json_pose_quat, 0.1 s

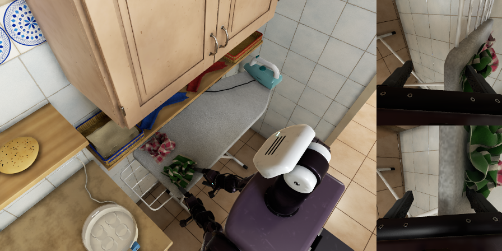R 432 -165 846, 81 14 -57, 56 10 82, 101. L 414 -28 847, 80 -20 -56, 55 -13 83, 100. Base. Camera 58 301 2140, 40 -42 -81, -74 -68 -2
{"right": {"position": [0.432, -0.165, 0.846], "rotation": [0.301, 0.569, 0.679, 0.354], "gripper": 0.101}, "left": {"position": [0.414, -0.028, 0.847], "rotation": [0.369, 0.695, 0.546, 0.286], "gripper": 0.100}, "base": [0.000, 0.000, 0.000]}

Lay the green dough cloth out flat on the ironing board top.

{"right": {"position": [0.430, -0.166, 0.845], "rotation": [0.300, 0.569, 0.679, 0.353], "gripper": 0.100}, "left": {"position": [0.413, -0.027, 0.845], "rotation": [0.364, 0.699, 0.546, 0.284]}}
